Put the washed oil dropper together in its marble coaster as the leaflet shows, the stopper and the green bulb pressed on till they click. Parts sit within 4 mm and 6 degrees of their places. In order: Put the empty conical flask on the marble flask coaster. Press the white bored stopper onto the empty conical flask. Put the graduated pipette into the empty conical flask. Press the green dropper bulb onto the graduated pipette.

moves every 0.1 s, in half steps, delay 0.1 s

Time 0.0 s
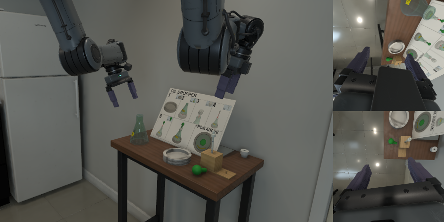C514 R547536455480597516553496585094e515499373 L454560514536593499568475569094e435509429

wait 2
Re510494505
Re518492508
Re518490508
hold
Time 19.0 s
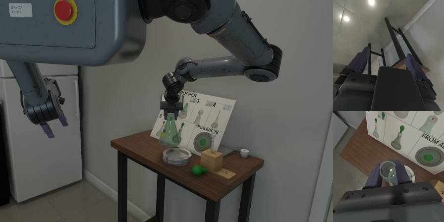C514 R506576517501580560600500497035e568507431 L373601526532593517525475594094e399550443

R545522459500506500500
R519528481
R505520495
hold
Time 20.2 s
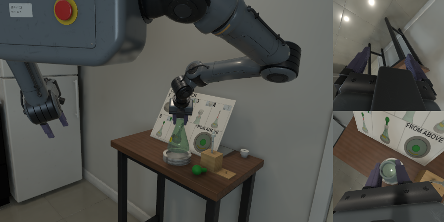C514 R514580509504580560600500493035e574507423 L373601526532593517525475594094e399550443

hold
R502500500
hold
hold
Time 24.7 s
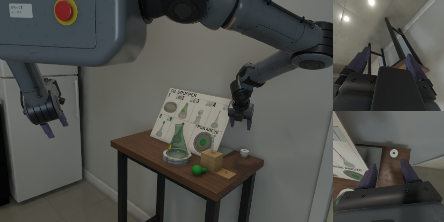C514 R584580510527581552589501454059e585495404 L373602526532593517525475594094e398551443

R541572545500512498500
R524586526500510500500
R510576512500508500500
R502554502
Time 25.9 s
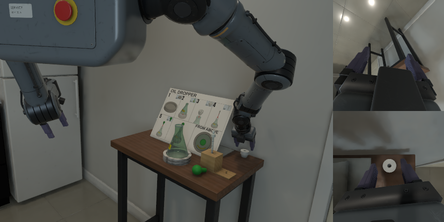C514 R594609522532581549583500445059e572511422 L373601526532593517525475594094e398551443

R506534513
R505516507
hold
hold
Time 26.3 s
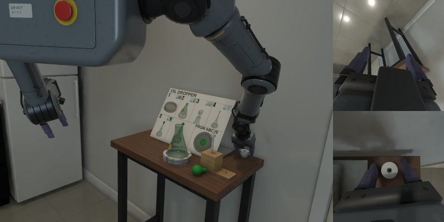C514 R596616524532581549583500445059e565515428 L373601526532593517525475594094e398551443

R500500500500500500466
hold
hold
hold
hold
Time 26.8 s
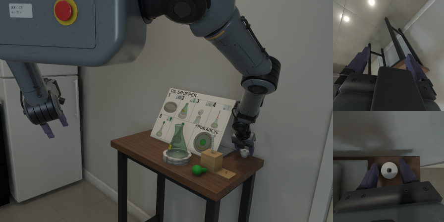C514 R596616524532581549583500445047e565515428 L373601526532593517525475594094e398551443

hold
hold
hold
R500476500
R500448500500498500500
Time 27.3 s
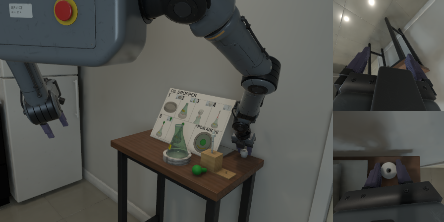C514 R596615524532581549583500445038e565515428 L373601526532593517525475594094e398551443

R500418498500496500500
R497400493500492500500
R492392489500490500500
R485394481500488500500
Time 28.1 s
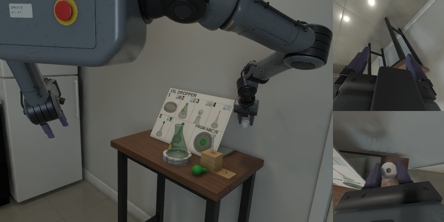C514 R589575515526581553590500457038e584496409 L373601526532593517525475594094e398551443

R425478423500484500500
R413486434500484502500
R402488454498484502500e505486481
R393488473498484500500e499498506
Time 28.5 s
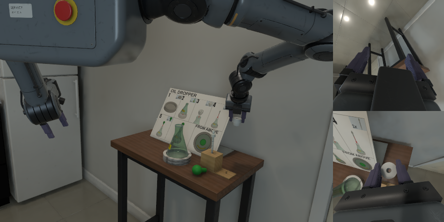C514 R572570500519581556595500468038e588489395 L373602526532593517525475594094e398551443

R388484494500484500500e494508527
R387484508500484502500
R391482521500484502500
R390484529500486500500
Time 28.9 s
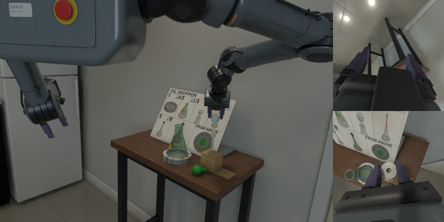C514 R548566499512581558598500480038e587490400 L373602526532593517525475594094e399550443

R392486531500486500500
R393494534500488500500
R400514531500490500500
R411532526500492500500
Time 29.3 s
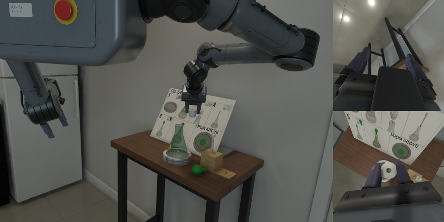C514 R524564506506581559599500489038e581497416 L373602526532593517525475594094e399550443

R443542515500494500500
R477544506500496500500
R498528500
hold
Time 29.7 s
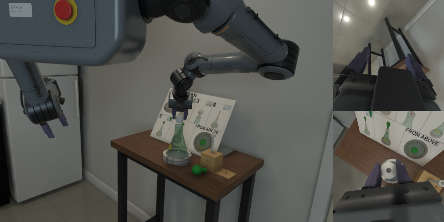C514 R514573509504581558600500493038e574504425 L373602526532593517525475594094e399550443

R500500500
hold
hold
R500504500
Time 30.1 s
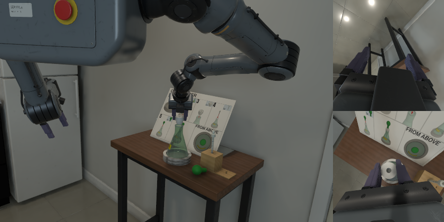C514 R514573509504581559600500493038e574505424 L373601526532593517525475594094e399550443

R500508500
R500514500
R500520500
R500522500
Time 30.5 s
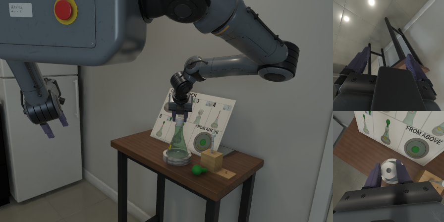C514 R514576509504581559600500493038e574505424 L373601526532593517525475594094e399550443

R500520500500500502500
R499518496498500502500
R499516494e499498504
R500520490496500499500
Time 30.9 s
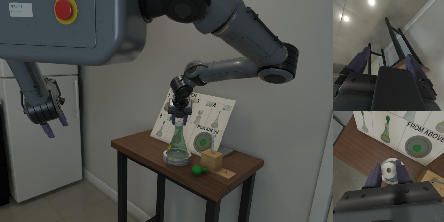C514 R514579509504581558600500493038e573506424 L373601526532593517525475594094e399550443

R500522490
R500524490
R500522490
R499516492
R499508496498500500500
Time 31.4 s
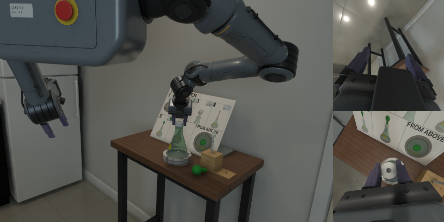C514 R514579509504581559600500493038e573506424 L373601526532593517525475594094e399550443

R500502498
R500496500
R500494500500500500500
hold
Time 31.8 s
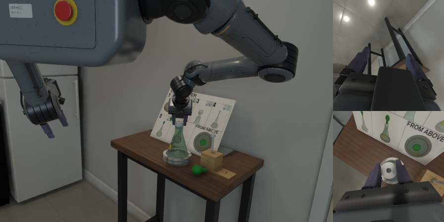C514 R514579509504581558600500493038e573506424 L373602526532593517525475594094e398551443

hold
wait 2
R500502502
R500504502500500500524
hold
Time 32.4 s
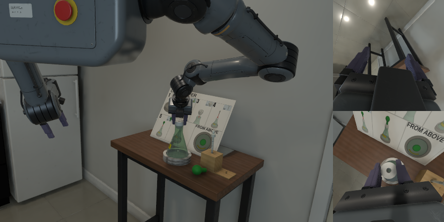C514 R514578509504581558600500493038e573506424 L373601526532593517525475594094e398551443

hold
hold
hold
hold
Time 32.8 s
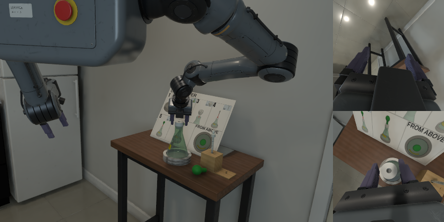C514 R514579509504581558600500493058e573506424 L373601526532593517525475594094e399551443

hold
hold
R500496498 L500496500
R500484498e500482498 L500482500e500482500
R500466500e500464498 L500466500e502464500
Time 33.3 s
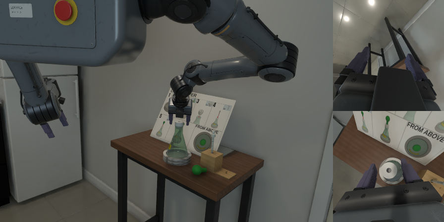C514 R514578509504581558600500493062e573506424 L373601526532593517524475594094e398551443

R500454502e500456500 L500454502e500456500
R500450500e500456500 L500450500e494460497
R500454500e500458500 L500454500e496460499
R500460500e500458500 L500460500e500458500
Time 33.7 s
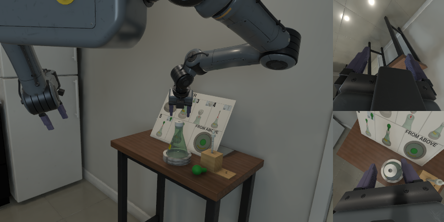C514 R513568509504581558600500493062e573497424 L373590526532593517525475594094e398542442

R500472500e500462498 L500470500e506456503
R500486500e500476498 L500486500e508472503
L500498500
hold
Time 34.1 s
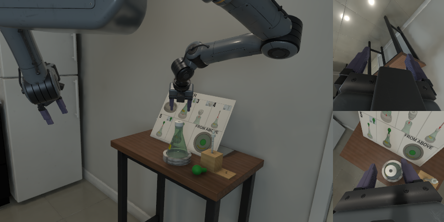C514 R514563509504581558600500493062e573489424 L373585526532593517525475594094e399534443

hold
hold
R507482493
R517472480500502500500
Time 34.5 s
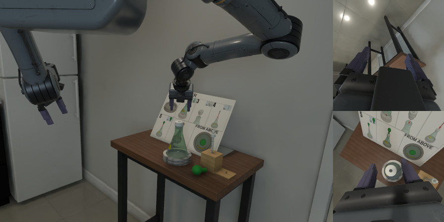C514 R514562509504581558600500493062e573489424 L373585526532593517525475594094e399534443

R546486463498512500500
R571510448496520501500
R584524440496524501500
R586528441496528499500
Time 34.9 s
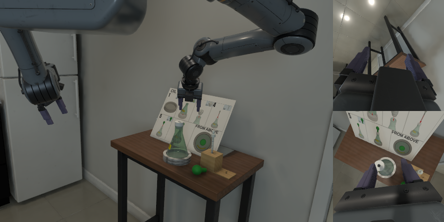C514 R525561500510582556598501482062e578486417 L373585526532593517525475594094e399534443

R586530443496528499500
R579528446498524502500
R563522457498516502500
R543516470498510500500
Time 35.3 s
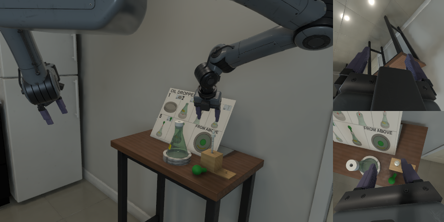C514 R543567488519584551593500464062e584483403 L373585526532593517525475594094e399534443

R520508487
hold
R500500500
hold
R500502500500500500495
R503516509
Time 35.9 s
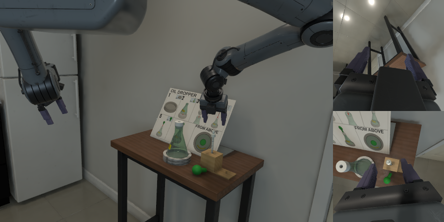C514 R547569485521584550592500461062e585481399 L373585526532593517525475594094e399534443

R506534515500500500482
R509548522
R510556524
R507550519
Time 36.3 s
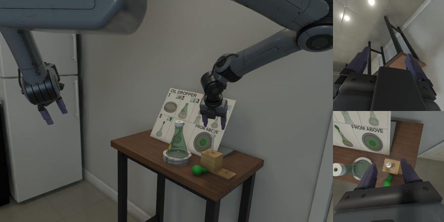C514 R549575488521584550592500461053e584484401 L373585526532593517525475594094e399534443

R506536513
R505518507
hold
hold
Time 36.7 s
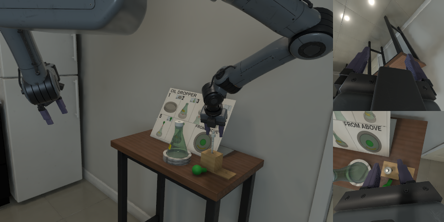C514 R550583492521584550592500461044e582488404 L373585526532593517525475594094e399534443

R500500500500500500466
hold
hold
hold
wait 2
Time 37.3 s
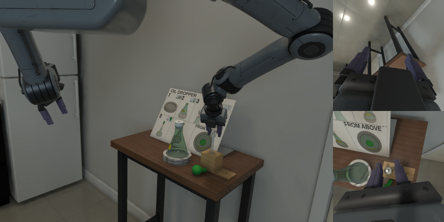C514 R550583492521584550592500461018e582488404 L373585526532593517525475594094e399534443

hold
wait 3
R500480500
R500456500
R502432502e513470496
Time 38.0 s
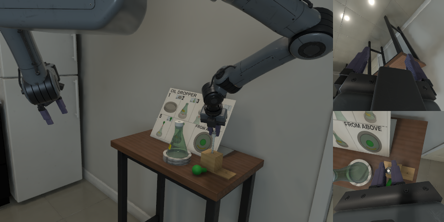C514 R550582492521584550592500461017e582487403 L372585526532593517525475594094e399534443

R502414502e514462498
R495408505e512466504
R484410510500496500500e506472511
R460420522500490500500
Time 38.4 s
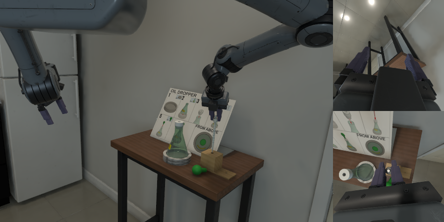C514 R550564492521584551592500461017e585480402 L373585526532593517525475594094e399534443

R440432531500484498500
R425440537500480498500
R423444538500478500500
R423446538500476500500
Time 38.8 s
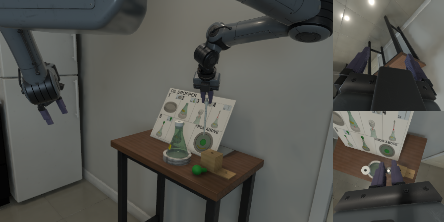C514 R538549498516583553596500472017e583479411 L373585526532593517525475594094e399534443

R423446538500476500500
R421454536502480500500
R428466535502484500500e467484566
R450492524500490500500e478480547
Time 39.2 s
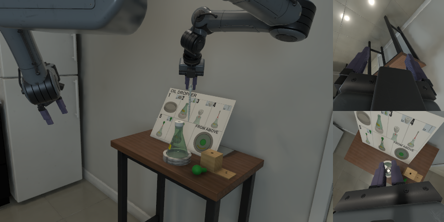C514 R521537506506583556599500489017e577478425 L373585526532593517525475594094e399534443

R476516512e491494521
R491518503500498500500
hold
hold
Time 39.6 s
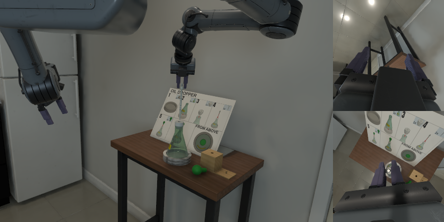C514 R514538509504583556600500494017e574476432 L373585526532593517525475594094e399534443

R500504500
R500508498
R500514498
R500518500
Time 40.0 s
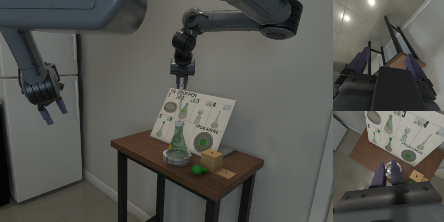C514 R514539509504583556600500494017e574477431 L373585526532593517525475594094e399534443

R500522502
R500528500
R500538498502500500500
R500548500
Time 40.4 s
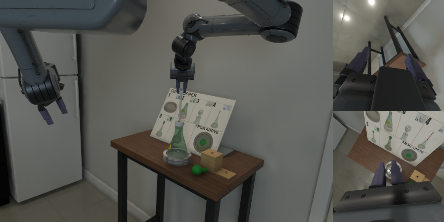C514 R514544510504583556600500494017e574479430 L373585526532593517525475594094e399534443

R500558500
R500566500
R500570498
R500566498
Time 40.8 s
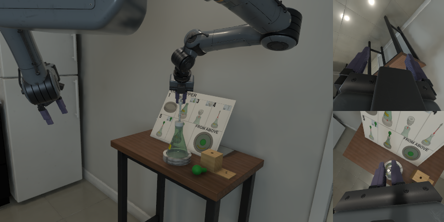C514 R514557510504582556600500494017e574485428 L373585526532593517525475594094e399534443

R500558500
R500550500
R500536500
R500524500
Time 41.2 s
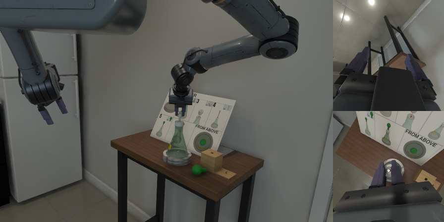C514 R514571509504582556600500494017e572490426 L373585526532593517525475594094e399534443

R500518500
R500512500
R500504500
hold
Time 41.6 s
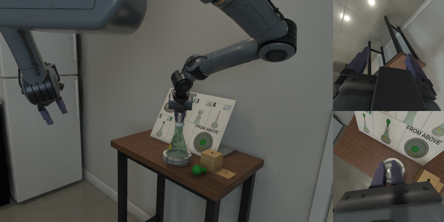C514 R514574509504582557600500494017e571491426 L373585526532593517525475594094e399534443

hold
R500500500500500500531
hold
hold
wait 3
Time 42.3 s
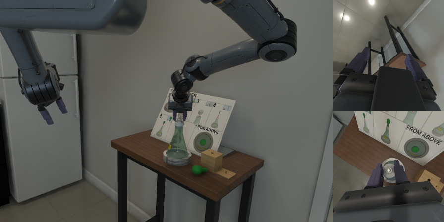C514 R514574509504582557600500494037e571491426 L373585526532593517525475594094e399534443

hold
hold
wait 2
R502484490500502500503
R502472476500504500509
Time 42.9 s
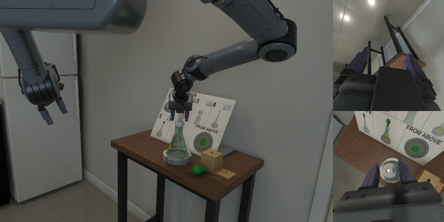C514 R514574509504582557600500494048e571491426 L373585526532593517525475594094e399534443

R508492451502514500500
R514524425502524498500e514508466
R515540415502530498500
R516542424504534499500
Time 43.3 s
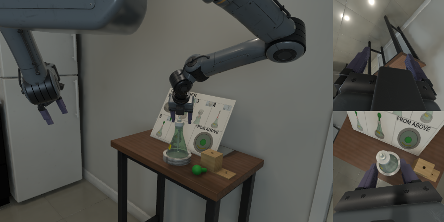C514 R516574497512582557598499481057e574491420 L373585526532593517525475594094e399534443

R519546432507536497500
R520550438507534497500
R523554443505534497500
R527560446505534497500
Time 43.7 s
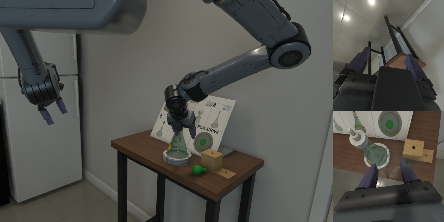C514 R520585482528579555590499455057e574495416 L373585526532593517525475594094e399534443

R530568450504532499500
R531570456504528499500
R527558468502522498500
R519540481502512498500
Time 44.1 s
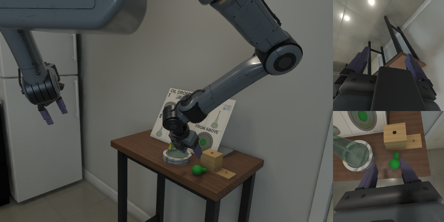C514 R527599472541577549577500436057e570499419 L373585526532593517525475594094e399534443

R509520491500506500500
R502506498
R500502498500500500500
R500500500
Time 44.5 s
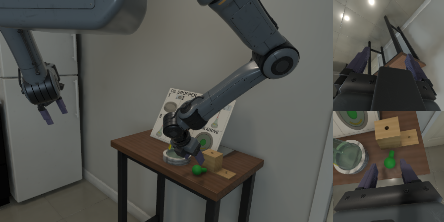C514 R528603470543577548574500433057e568502419 L373585526532593517525475594094e399534443

hold
R500502502
R505516505
R510532512
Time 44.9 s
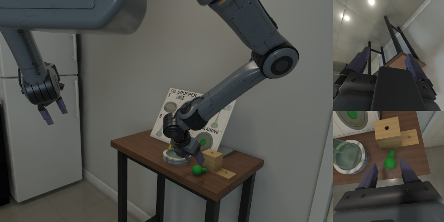C514 R529604470543576548574500433057e568502419 L373585526532593517525475594094e399534443

R516546517
R517552519
R516546517
R512534514
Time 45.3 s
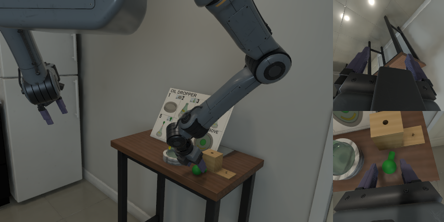C514 R532614474543576548574500433057e565506420 L373585526532593517525475594094e399534443

R507516507
R502504502
hold
R500500500500500502469
hold
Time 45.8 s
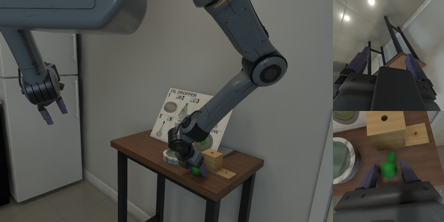C514 R533617475543576548574500433057e563508420 L373585526532593517525475594094e399534443

hold
hold
hold
hold
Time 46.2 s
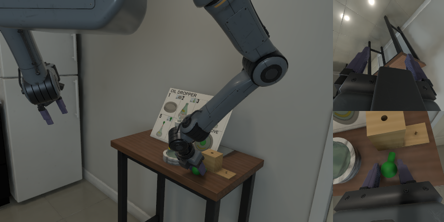C514 R533617475543577548574501433038e563507420 L373585526532593517525475594094e399534443

hold
hold
hold
R500500500500500500493
